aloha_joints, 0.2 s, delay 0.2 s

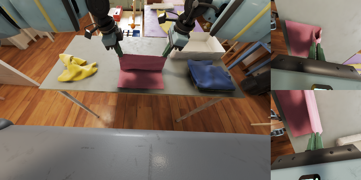R joints 128 33 -89 87 -83 81 -36, 594 -133 130, 10 21 -97, 99 0 10, 3. L joints 134 27 -101 84 105 -73 -36, 596 94 124, 9 -22 -97, 100 0 10, 4. Torso joints 343. Base. Camera 203 3 427, 51 2 -86, 4 -100 0
[2.347, 0.472, -1.759, 1.466, 1.831, -1.272, -0.623, 0.04, 2.227, 0.570, -1.555, 1.511, -1.445, 1.422, -0.636, 0.03, 0.343, 0.000, 0.000, 0.000]

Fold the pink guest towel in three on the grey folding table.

[2.348, 0.567, -1.811, 1.740, 1.616, -1.122, -0.430, 0.00, 2.194, 0.675, -1.596, 1.787, -1.639, 1.291, -0.460, 0.00, 0.343, 0.000, 0.000, 0.000]
